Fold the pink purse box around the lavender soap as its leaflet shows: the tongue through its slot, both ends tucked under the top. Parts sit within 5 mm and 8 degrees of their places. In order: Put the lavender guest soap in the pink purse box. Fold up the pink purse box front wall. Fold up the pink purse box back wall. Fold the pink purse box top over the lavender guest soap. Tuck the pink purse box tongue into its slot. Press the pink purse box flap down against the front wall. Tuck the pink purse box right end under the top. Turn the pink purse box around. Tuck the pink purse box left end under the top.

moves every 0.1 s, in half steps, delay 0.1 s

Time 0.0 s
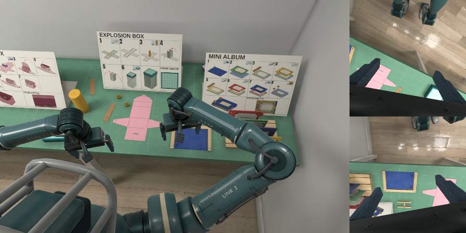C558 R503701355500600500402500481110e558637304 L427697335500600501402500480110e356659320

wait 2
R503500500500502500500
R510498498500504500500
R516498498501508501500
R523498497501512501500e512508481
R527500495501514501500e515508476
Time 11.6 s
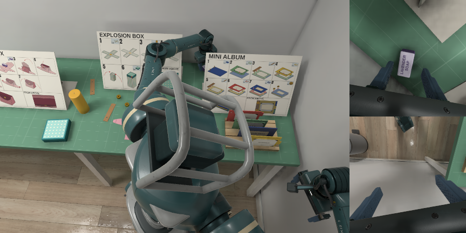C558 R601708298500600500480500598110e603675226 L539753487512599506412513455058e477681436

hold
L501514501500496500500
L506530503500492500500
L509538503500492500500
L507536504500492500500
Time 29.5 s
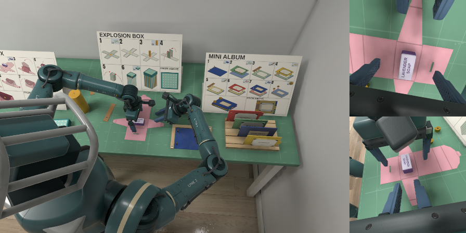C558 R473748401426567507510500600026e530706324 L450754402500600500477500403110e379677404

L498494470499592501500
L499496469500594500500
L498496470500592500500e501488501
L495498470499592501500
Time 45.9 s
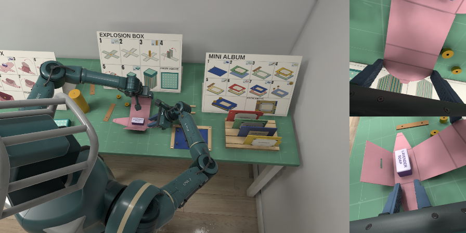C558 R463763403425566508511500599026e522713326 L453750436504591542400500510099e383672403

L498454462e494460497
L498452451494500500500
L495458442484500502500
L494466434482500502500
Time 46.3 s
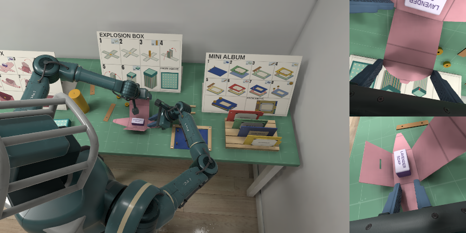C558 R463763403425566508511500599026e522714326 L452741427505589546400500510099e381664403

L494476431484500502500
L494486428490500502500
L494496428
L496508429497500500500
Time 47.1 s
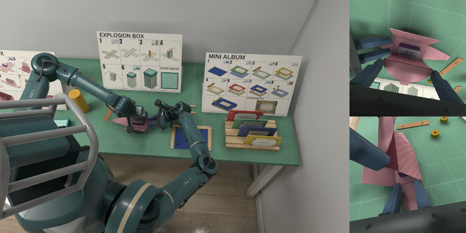C558 R464762402426566508511500599026e523713326 L449740399503593537400499510099e383661402

L500512492
L502506513
L503502534
L507500551
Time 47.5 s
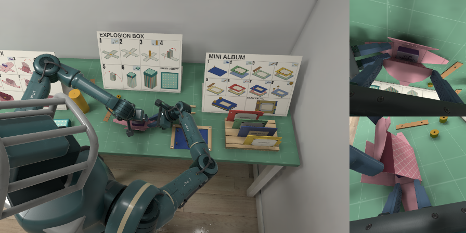C558 R464763403426566508511500599027e522713326 L449742398503593537400499510100e384662402

L507500559
L507500554496500499500
L505498544484500502500
L503492534475500500500
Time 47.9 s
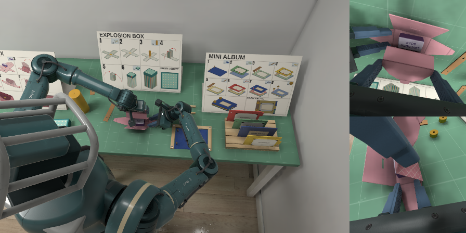C558 R464763403426566509511500599027e523713326 L450742409502594534400499510099e381663403

L503492528466500501500
L502492527463500501500
L502492527462498502500
L500490523465498502500
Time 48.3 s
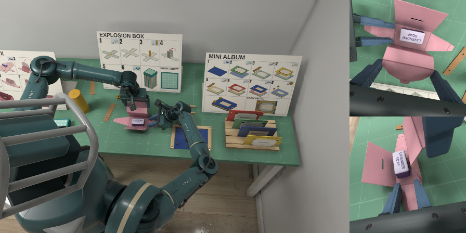C558 R463763403426566508511500599026e522713326 L451739415500600509401499510099e379666404

L502492518469500501500
L502492516477500500500
hold
hold
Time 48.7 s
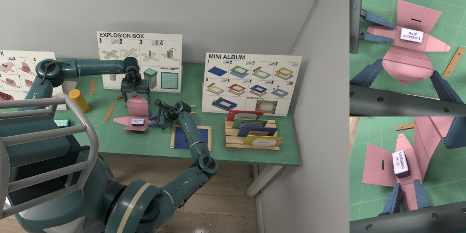C558 R463762403425566508511499599026e522713326 L451738419499599489400500510099e382670404

hold
hold
hold
hold
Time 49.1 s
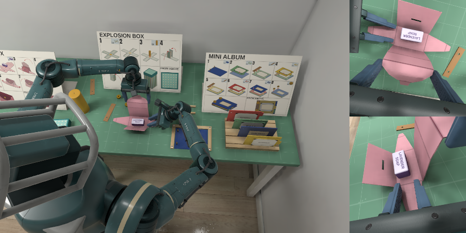C558 R463762403425566508511499599026e522713326 L452738419499599489400500510099e382670403

hold
hold
L502498507517500497500
L502498516535500495500e489470500
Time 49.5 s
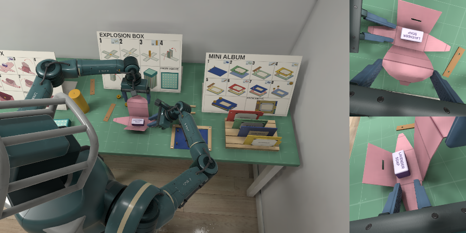C558 R463762403425566508511499599026e522713326 L452738419499600491400500510099e382670403

L502498521547500495500
L502500524552500495500
L503502523555500495500
L503502523555500495500
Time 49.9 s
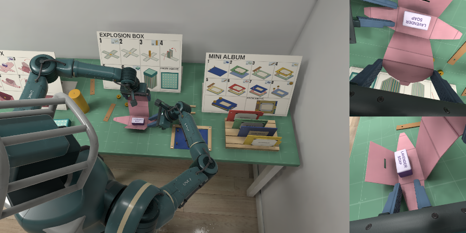C558 R463762403425566508511500599026e522713326 L452738424503596526400500510099e379664403

L503502520555500495500
L505504518552500495500
L505504515549500495500
L502506513541500495500
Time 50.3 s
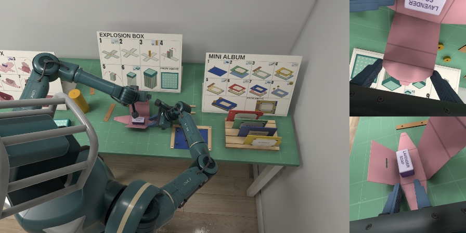C558 R463763403426566508511500599026e522713326 L452739428506579562400500509099e383661402

L502504507524502498500
hold
hold
hold
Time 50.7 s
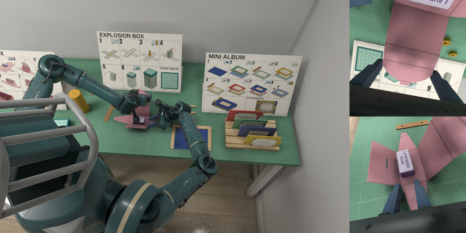C558 R463763403426566508511500599026e522713326 L453739429508568573401501510099e387662402

hold
hold
L499500499
hold
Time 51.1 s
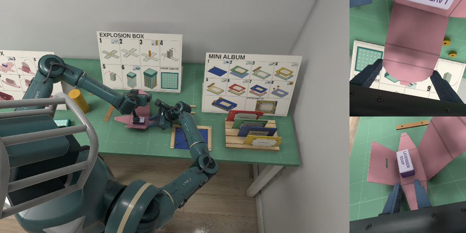C558 R463763403426566508511500599026e522713326 L453740429508568573401501510099e387662402

hold
hold
L497500500500500500507
L499496499496500501500
L499478496476500505500
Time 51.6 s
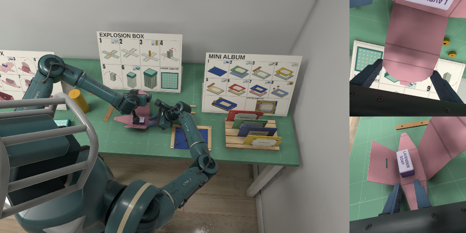C558 R463763403426566508511500599026e522713326 L452739429508568573400501510100e386662402

L498458493452498507500
L496442490432496507500
L494438486424492504500
L487458488425472494500
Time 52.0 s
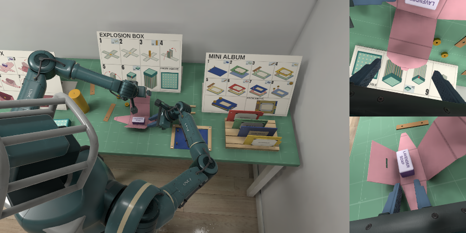C558 R463763403426566508511500599026e522713326 L452732428504588548400499508106e380657402

L479486493432452490500
L473508499436438489500
L473514502439432488500
L475514503440428490500
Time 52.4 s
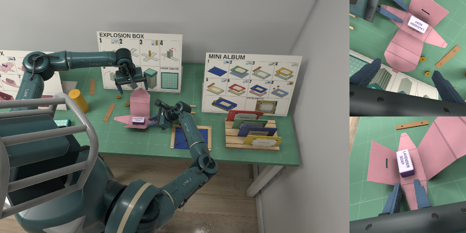C558 R463763403426566508511500599026e522713326 L448726426504600499403504477106e376661403

L477512503442430491500
L477510506442430491500
L479508507442430488500
L479506510442430488500
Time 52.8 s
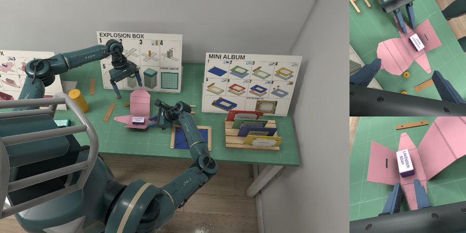C558 R463763403426566508511500599026e522713326 L443728427522590462428489432106e371671404

L480506512443430490500
L483506514443430490500e449538493
L483506517443432490500e443536487
L483504517450440491500e446532487
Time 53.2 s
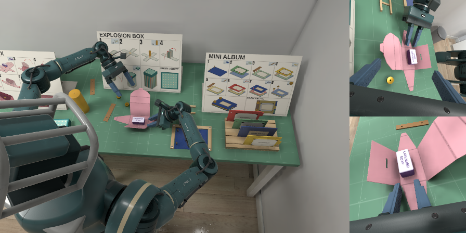C558 R463763403426566508511500599026e522713326 L439729430554566447467458415106e361681403

L488504513463454492500
L493500507480474495500
R500502500
L501500501
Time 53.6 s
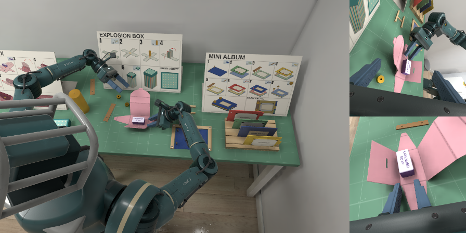C558 R463763403426566508511500599026e522713326 L436730433574547453492436424106e352686401

hold
R500500500 L503502500500500500460
R500494500 L509506503500502500460
R501490501 L514510505500502503460
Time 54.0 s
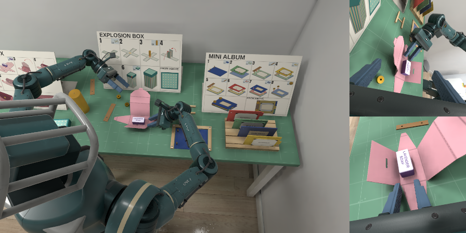C558 R463763403426566508511500599026e522713326 L436730433575547453493436424101e352686401

R503490508 L520514508500504503460
R503496511 L523518508500504503460
R504500513499500499500 L524520507500504503460
R503502511 L521518504
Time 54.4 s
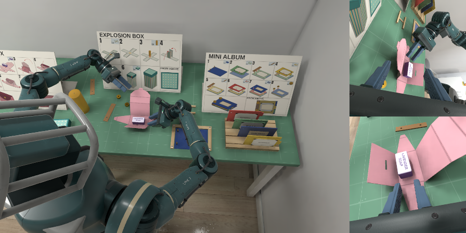C558 R464761404426566508511500599026e522713327 L440733435573548451492435424065e359688402

R502502507 L520514497
L518512493
L518512490
L517512488
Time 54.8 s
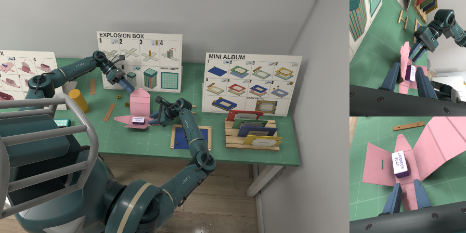C558 R464761406426567508511500599026e521712329 L445736434572549450491435424034e364690402

L515510490
L511508491
L508506494
hold
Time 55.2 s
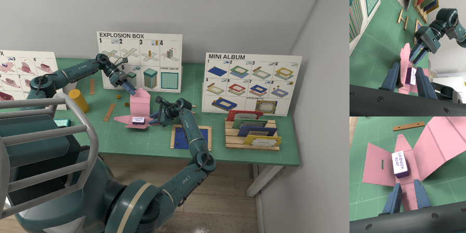C558 R464761406426567508511500599026e521712329 L448738432572549450491435424034e365691402

L500500500
hold
L499498501500500500466
R501504501
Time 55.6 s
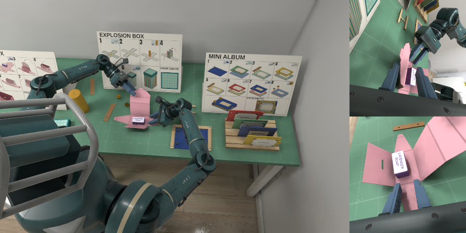C558 R464761406426567508511500599026e521712329 L448739432572549450492435424034e365691402

R500510503 L500500500
R499514501
R497512500
hold
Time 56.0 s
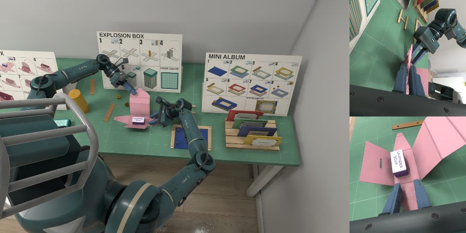C558 R464763406426567508511500599026e520713329 L448738432572549450491435424002e365691402

L500502500503500500500
R501512499 L499500501511500500500
L496498501521500498500
L496498501530500498500
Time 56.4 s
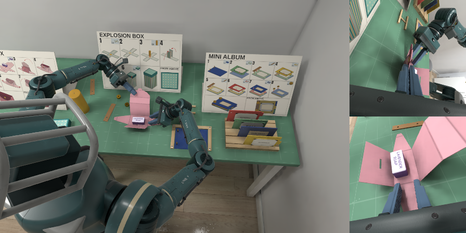C558 R464763406426566508511500599026e520713329 L448738432572550452491438422000e364691402

L497500500535500498500
L496498499537500496500
L497498497537500496500
L497498497537502496500
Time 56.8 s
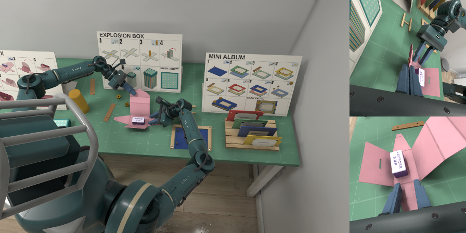C558 R464763406425566508511500599026e520713329 L448738431574558466491459409000e354687401

L499500499535502498500e466476492
L499500499535500498500
L497500497537502496500
L497500497537502496500
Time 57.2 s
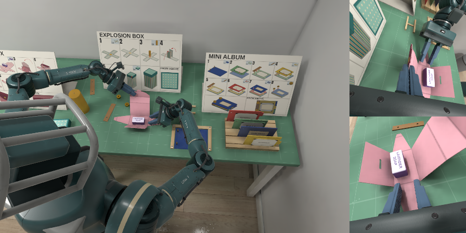C558 R464763406425566508511500599026e520713329 L448738431575563483490485402000e347683400

L499500499535502498500
L499500499535502498500
L497500497537500496500
L497500497538500498500
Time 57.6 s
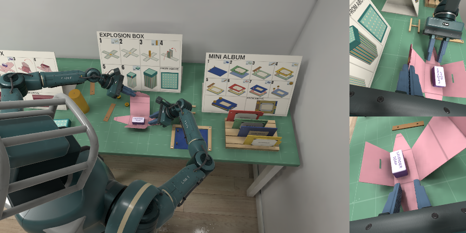C558 R464763406425566508511500599026e520713329 L448738430577564500490512401000e341681398

L499500499535502498500
R500512497500502497500 L500500500528502499500
L500500500521502498500
L500502497517502500500e499492501
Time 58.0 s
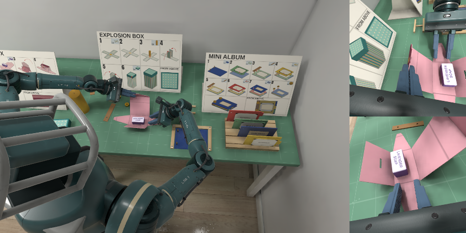C558 R464763406426566509511500599026e520713329 L447738429579560516491537408000e340675398

L500502497520502500500
L501504496527500498500
L500504497532500498500
L500506497535500498500
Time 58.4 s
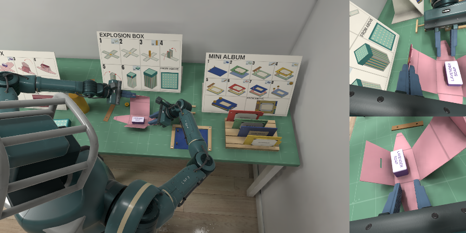C558 R464763406426566509512499599026e520713329 L448738428580555525491552415000e337680396

L501506499537500496500
L500506497537502496500e482576466
L501504496537502496500e486584459
L503504497532502498500
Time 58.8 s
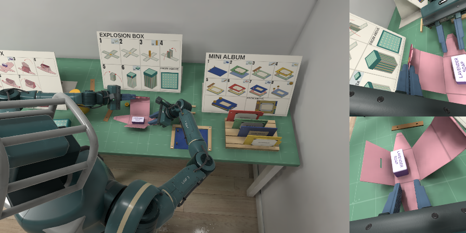C558 R464763406426566509512499599026e520713329 L447739427581544538493573432000e332697389

L503506497528502497500
L503506497528502497500
L501508496531500497500
L501508496532500498500
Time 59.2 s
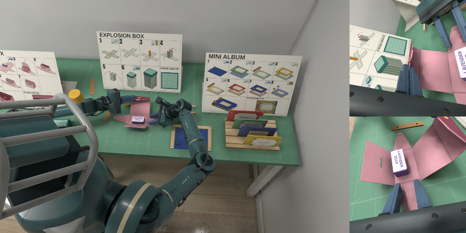C558 R464763406426566509512499599026e520713329 L447739427582532547495587451000e331717377

L500508497530500498500
L500506500521500498500
hold
hold
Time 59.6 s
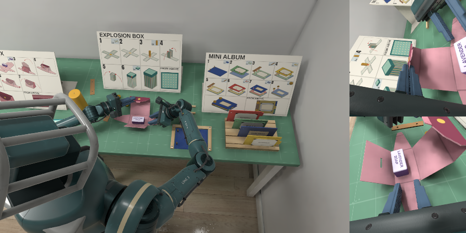C558 R464763406426566509512499599026e520713329 L447740426583519553497596471000e335733362

hold
L501502504
L502504507e507504498
L502502510494500500500e507502501
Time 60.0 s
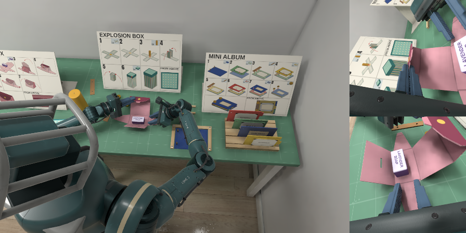C558 R464763406426566509512499599026e520713329 L447740427583519553497596471000e335733362

L502500507487500502500e503496508
L500496503477498503500e503492514
L500494500468498505500e502488521
L500492497462500505500
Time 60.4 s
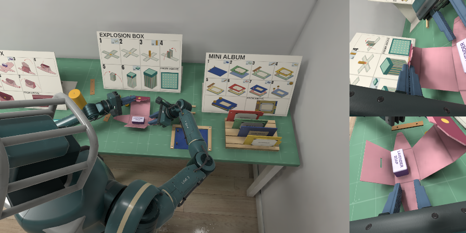C558 R464763406426566509512499599026e520713329 L447740428582524551496593462000e336733363

L500490497462500505500
L499490496462500505500
L499492496463500504500
L500494497463500504500
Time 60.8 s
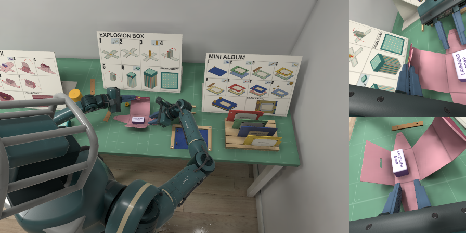C558 R464763406426566509512499599026e520713329 L447738427581541542493578438000e336728370

L500494500462498505500
L500494500462500505500
L501496499465500505500
L500496497468500505500
